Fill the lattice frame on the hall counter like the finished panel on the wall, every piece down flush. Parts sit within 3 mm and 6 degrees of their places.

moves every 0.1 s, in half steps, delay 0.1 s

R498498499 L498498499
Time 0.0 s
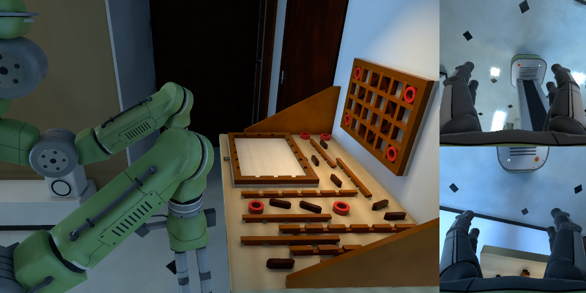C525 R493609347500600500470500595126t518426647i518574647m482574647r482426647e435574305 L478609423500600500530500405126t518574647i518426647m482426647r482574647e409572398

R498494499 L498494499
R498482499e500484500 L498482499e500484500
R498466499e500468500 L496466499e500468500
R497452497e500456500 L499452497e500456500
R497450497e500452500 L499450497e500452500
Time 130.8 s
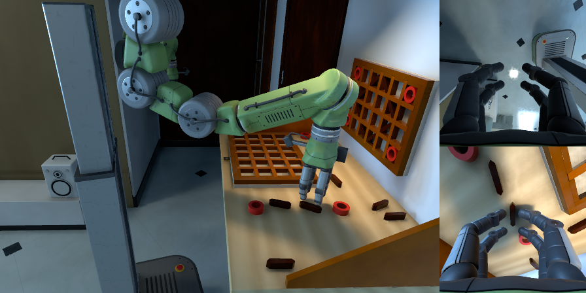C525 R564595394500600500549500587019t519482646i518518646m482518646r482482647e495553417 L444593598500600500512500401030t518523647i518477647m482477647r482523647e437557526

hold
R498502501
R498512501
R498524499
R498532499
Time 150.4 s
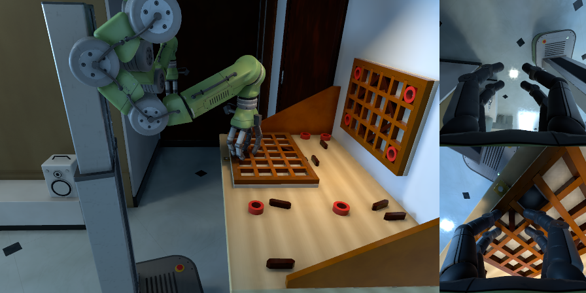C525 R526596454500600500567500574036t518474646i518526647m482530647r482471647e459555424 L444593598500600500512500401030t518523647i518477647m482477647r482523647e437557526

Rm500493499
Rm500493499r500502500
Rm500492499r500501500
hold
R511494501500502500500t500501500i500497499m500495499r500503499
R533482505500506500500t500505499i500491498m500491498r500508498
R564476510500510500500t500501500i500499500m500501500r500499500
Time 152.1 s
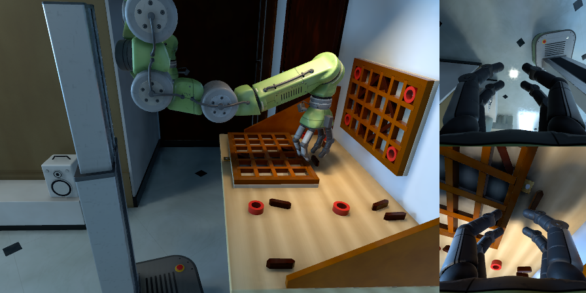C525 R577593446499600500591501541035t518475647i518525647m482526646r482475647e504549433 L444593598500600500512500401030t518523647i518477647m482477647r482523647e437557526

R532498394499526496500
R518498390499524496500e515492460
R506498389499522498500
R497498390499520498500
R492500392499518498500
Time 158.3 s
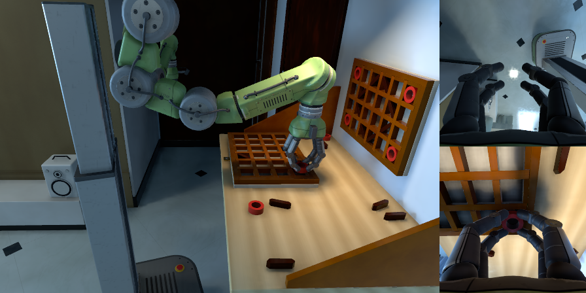C525 R566594429500600500600500504013t519486645i518515645m482515645r482484646e492552428 L444592598500600500512500401030t518523647i518477647m482477647r482523647e437556526

R499502498t499506498i501490496m501491497r501512495
hold
R498500499
hold
hold
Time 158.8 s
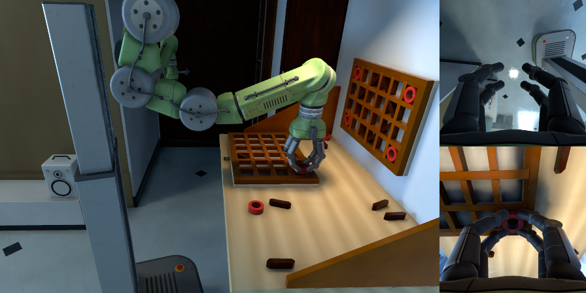C525 R566594429500600500600500504013t519486645i518515645m482515645r482485645e492553428 L444592598500600500512500401030t518523647i518477647m482477647r482523647e437556526

R498500499
R498502499498500501500
R498504499
R498506499
R498506501
R498508499
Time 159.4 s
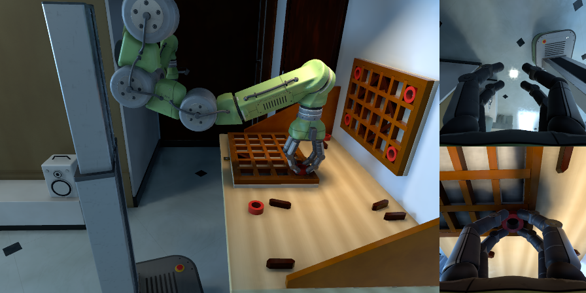C525 R566595429500600499600500505013t519486645i518515645m482515645r482485645e492553428 L444592598500600500512500401030t518523647i518477647m482477647r482523647e437556526

R498506499
hold
hold
hold
Rt500503499i501494498m501494498r501507498
Rt500501500i500499500m500499500r500501500
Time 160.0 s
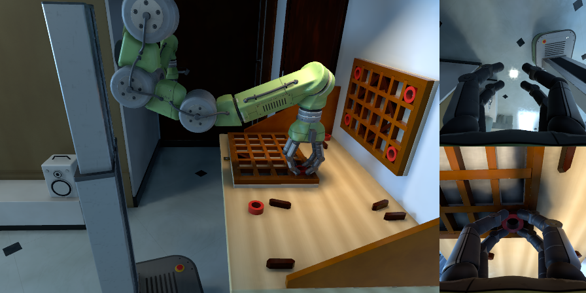C525 R566597429500600499600500504013t519486645i518515645m482515645r482485645e492554428 L444592598500600500512500401030t518523647i518477647m482477647r482523647e437556526

Rt500499500i500501500m500501500r500499500
Rt500498500i500501500m500502500r500499500
Rt500498500i500502500m500502500r500498500
Rt500498500i500503500m500503500r500498500
Rt499491500i500509500m500509500r500491500
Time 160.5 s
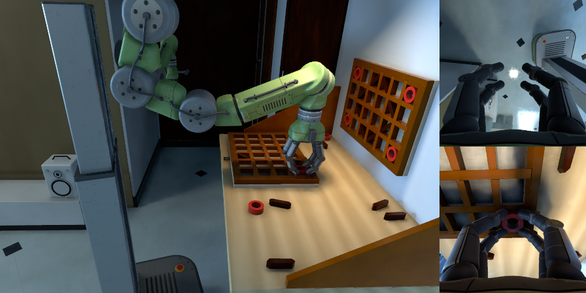C525 R566597429500600499600500504017t519484646i518517646m482517646r482482646e492554428 L444592598500600500512500401030t518523647i518477647m482477647r482523647e437556526

Rt499483500i500516500m500516500r500484500
Rt499482500i500518500m500517500r500482500
Ri500516501m500513501r500488501
Rt500499501m500506501
Rt500503501i500504501m500502501r500500501
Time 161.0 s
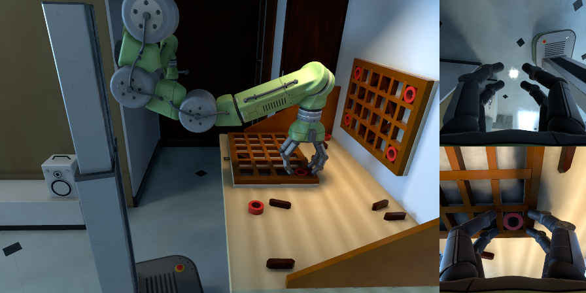C525 R566596429500600499600500504054t518465646i518535646m482534646r482466646e492554428 L444592598500600500512500401030t518523647i518477647m482477647r482523647e437556526

Rt500504501i500501501m500500501
Ri500499501r500502500
Ri500498501m500499501r500503500
Ri500497501m500498501r500503500
R498502499500500500500i500496500m500498500
R498502499i500496500m500498500
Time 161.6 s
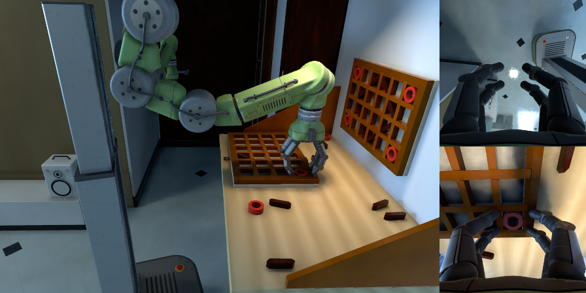C525 R566596429500600499600500504051t518469647i518536647m482534647r482468647e492554428 L444592598500600500512500401030t518523647i518477647m482477647r482523647e437556526

Ri500495500m500498500r500501500
Rm500498500
Ri500496500m500497500
R494498495500496500500t500505500i500495500m500495500r500505500
R490490488500488500500t500511500i500490500m500490500r500510500
R488482481500480500500t500512500i500487500m500488500r500512500
R484482474502474501500t500504499i500494499m500494499r500505499
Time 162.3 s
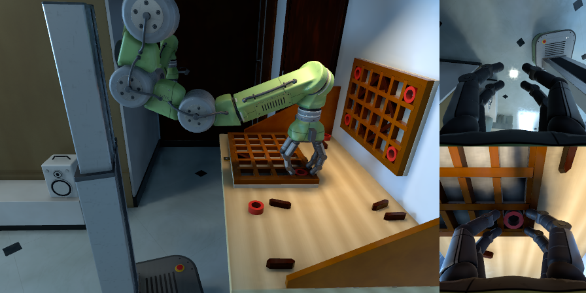C525 R565595428501600499600499509039t518474647i518528647m482528647r482473647e491554427 L444592598500600500512500401030t518523647i518477647m482477647r482523647e437556526

R477486467502468501500t500502500r500501500
R477492465500464500500t500501500i500499500m500499500r500501500
R477496467500464500500t500506499i500493499m500493499r500506499
R479498467501466502500t500502500i500499500m500499500r500501500
R479500467501466502500t500501500i500499500m500499500r500501500
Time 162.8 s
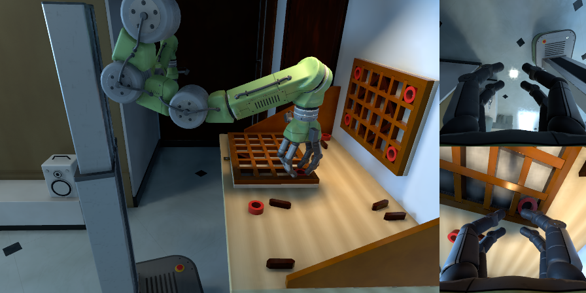C525 R560592420500600501593499538023t518481647i518520647m482520647r482480646e486550426 L444592598500600500512500401030t518523647i518477647m482477647r482523647e437556526

R477500467500466500500i500500501m500500501r500500501
R477500467500466500500e486498496
R477500467502464501500i500499500m500499500r500501500e490502495
R480498469502464501500e493504496
R480498469500466500500e493502496
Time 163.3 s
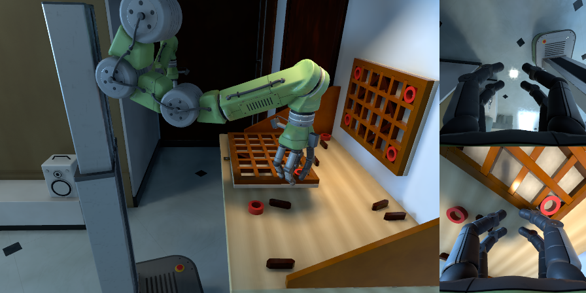C525 R555593411499600502575499566020t518482647i518518647m482518647r482481647e482549424 L444592598500600500512500401030t518523647i518477647m482477647r482523647e437556526

R477500467499466502500e493502496
R477500467501464502500e493500496
R479500467501464502500e493500496
R479502467500466500500e493498496
R480506469500468500500e491500499
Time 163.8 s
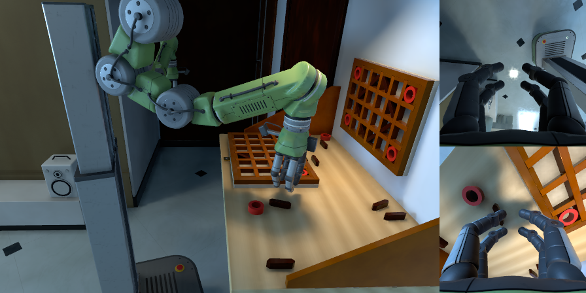C525 R549592403497600502550500587020t518482647i518518647m482518647r482482647e480550423 L444592598500600500512500401030t518523647i518477647m482477647r482523647e437556526

R482506474501472502500e495502497
R486506481499480502500e498504499
R493506492498490501500
R497506497
hold
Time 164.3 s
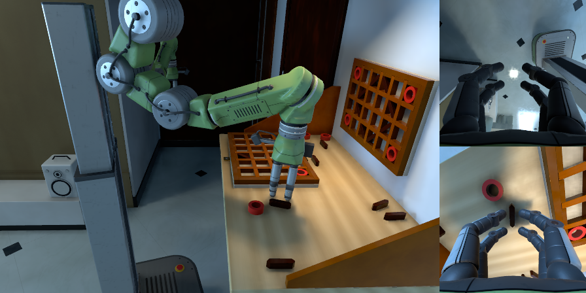C525 R546594397496600501530500596020t518482647i518518647m482518647r482482647e478550423 L444592598500600500512500401030t518523647i518477647m482477647r482523647e437556526

hold
hold
R500518500 L498504499
R499532498502498499500
R499536498
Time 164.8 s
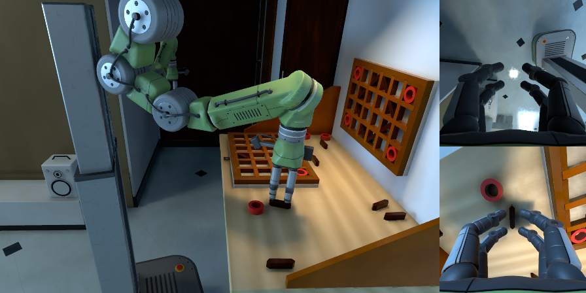C525 R546597397496600501529500596020t518482647i518518647m482518647r482482647e478552423 L444593598500600500512500401030t518523647i518477647m482477647r482523647e437557526

R500532500
R498520501
R498506499
R498500499
hold
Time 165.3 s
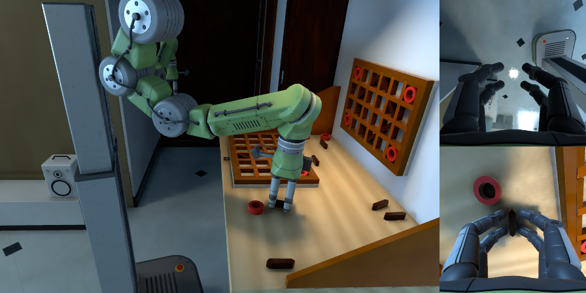C525 R546603397496600502529499596020t518482647i518518647m482518647r482482647e478556423 L444593598500600500512500401030t518523647i518477647m482477647r482523647e437557526

hold
hold
R500498500
R500494500
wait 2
R498498499t500501500i500499500m500499500r500501500 L498498501
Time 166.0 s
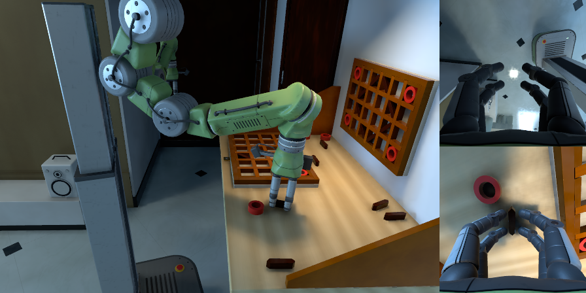C525 R546602397496600502529500596020t518482647i518518647m482518647r482482647e478555423 L444593598500600500512500401030t518523647i518477647m482477647r482523647e437557526

Rt500505500i500495500m500495500r500505500
hold
Rt500505500i500495500m500495500r500505500
Rt500505500i500495500m500495500r500505500
Rt500505500i500495500m500495500r500505500
Rt500502499i500496499m500497499r500503499
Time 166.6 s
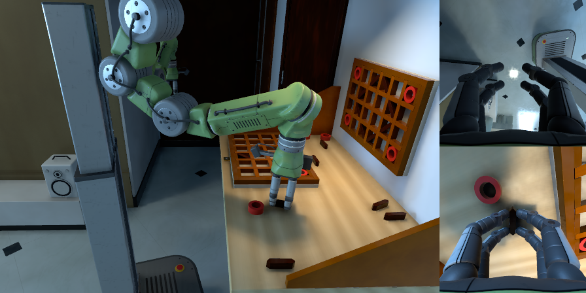C525 R546602397496600502529500596009t518488647i518513647m482513647r482487647e478555423 L444593598500600500512500401030t518523647i518477647m482477647r482523647e437557526

Rt500505497i500491496m500492496r500508496
Rt500509495i500486493m500487493r500513493
R498484501m500487494r500513494
R498462501
R508456512500502500500
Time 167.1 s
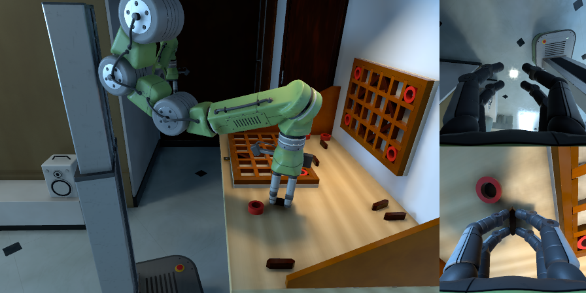C525 R546600397496600502529500596007t518489646i518512646m482511646r482488646e478555423 L444593598500600500512500401030t518523647i518477647m482477647r482523647e437557526

R520460530500504500500
R531472553500508500500
R541486573500512500500
R544496587500514500500
R540498590500514500500
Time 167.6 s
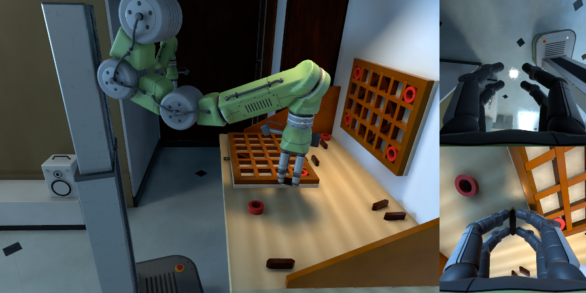C525 R554592410496600501536500593007t518489646i518512646m482511646r482488646e483551423 L444593598500600500512500401030t518523647i518477647m482477647r482523647e437557526

R535500594502514499500e526500517
R527498594502514499500e523496520
R517498597502514499500e517496522
R509500598502516499500e513498523
R503498597501516498500e510498524
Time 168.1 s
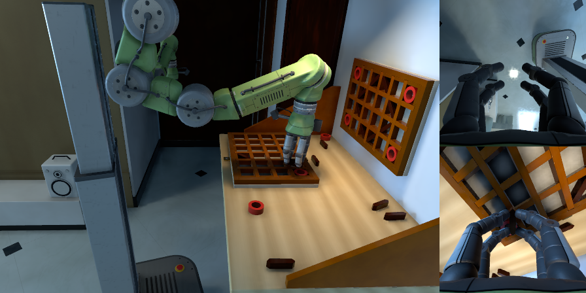C525 R562592436496600502548501588007t518489646i518512646m482511646r482488646e490551428 L444593598500600500512500401030t518523647i518477647m482477647r482523647e437557526

R495498600502516499500e506496525
R486498598502514499500e501494525
R477498595502514499500
R470498593502516499500
R463498591502514499500
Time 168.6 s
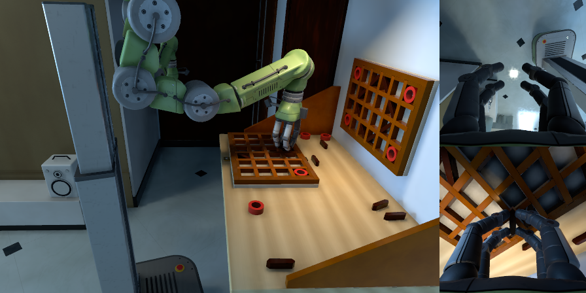C525 R559592463497600502560500580007t518489646i518512646m482511646r482488646e491550436 L444593598500600500512500401030t518523647i518477647m482477647r482523647e437556526

R461500579500512500500e489500520
R463502564500510500500e490496516
R474504539502506499500
R490506514
R498504499502502501500
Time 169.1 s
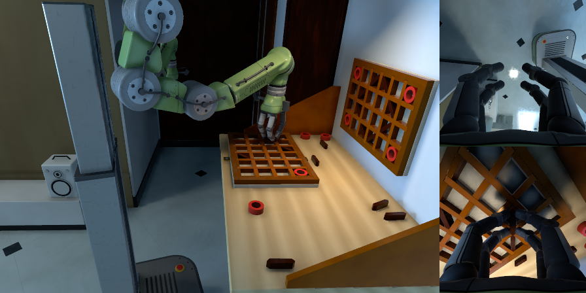C525 R551593480498600502567500574007t518489646i518512646m482511646r482488646e489551441 L444593598500600500512500401030t518523647i518477647m482477647r482523647e437557526

hold
hold
hold
hold
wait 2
R499500498
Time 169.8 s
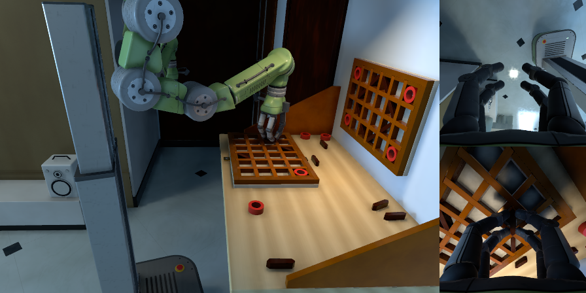C525 R551593481497600503568500574007t518489646i518512646m482511646r482488646e489551441 L444593598500600500512500401030t518523647i518477647m482477647r482523647e437556526

hold
hold
R497504497500496500500
R497508497500494500500
R499508496
R499506498
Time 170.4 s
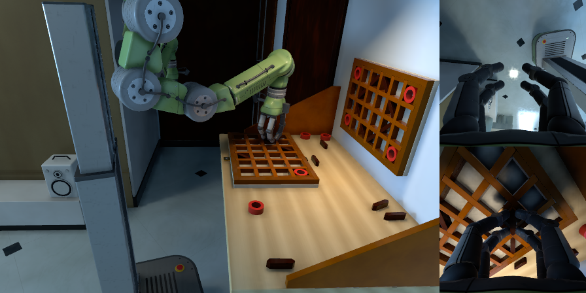C525 R551595480497600503566500575007t518489646i518512646m482511646r482488646e489552440 L444593598500600500512500401030t518523647i518477647m482477647r482523647e437556526

R499506498
R498506499
hold
hold
hold
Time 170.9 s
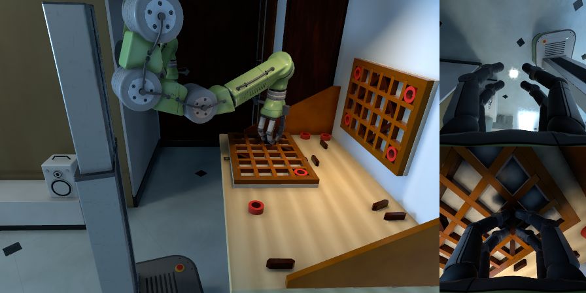C525 R551596480497600503566500575007t518489646i518512646m482511646r482488646e489553440 L444593598500600500512500401030t518523647i518477647m482477647r482523647e437556526

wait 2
Rt500505498i500494498m500494498r500506498
Rt500501500i500499500m500499500r500501500
Rt500499500i500501500m500501500r500499500
Rt500498500i500501500m500502500r500498500
R499500498t500498500i500502500m500502500r500498500
Rt500497500i500503500m500503500r500497500
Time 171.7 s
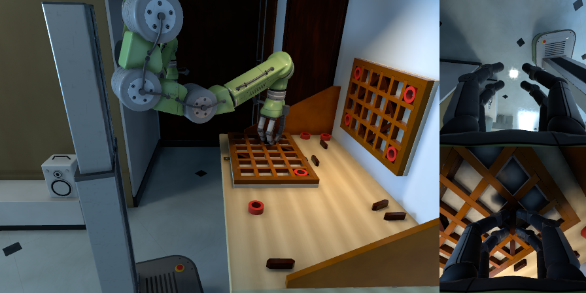C525 R551596480497600503566500575011t518487647i518514647m482513646r482486646e489553440 L444593598500600500512500401030t518523647i518477647m482477647r482523647e437556526

Rt500492500i500508500m500510500r500490500
Rt500489500i500511500m500516500r500484500
Rm500517500r500484500
Rt500495500m500514500r500487500
Rr500495501
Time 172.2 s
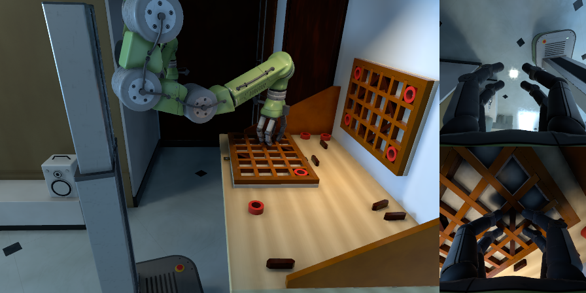C525 R551596480497600503566500575033t518475647i518524647m482528646r482472646e489553440 L444593598500600500512500401030t518523647i518477647m482477647r482523647e437556526

Rm500505501r500502501
Rm500498501r500505501
Rm500494501r500505500
Rm500493500r500506499
Rm500495500r500506499
R497500499m500494500r500506499
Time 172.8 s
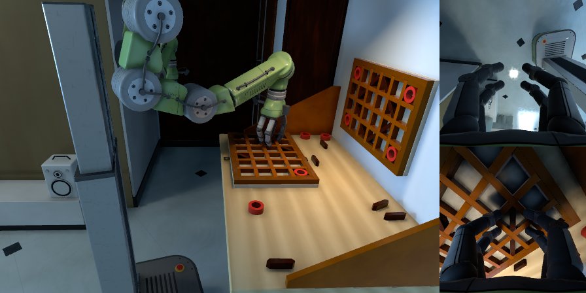C525 R551596480497600503566500575035t518475647i518526647m482531647r482470647e489553440 L444593598500600500512500401030t518523647i518477647m482477647r482523647e437556526

R498494486499496498500t500505500i500494500m500494500r500501500 L499500498
R501482462499492498500m500489500
R505478436500486500500t500505500m500493499r500497500
R515486412499480498500t500504500i500496500m500494500
R524496401499476498500t500504499i500495499m500496499r500507499
